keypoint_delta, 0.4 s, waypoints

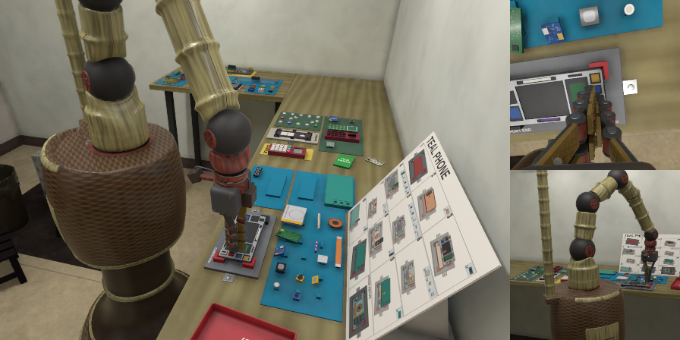R -36 528 569, 2 100 6, -34 7 -94, 0. Camera 577, 1 51 86, 100 -2 0

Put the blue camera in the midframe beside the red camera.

R540492471525501501480501483
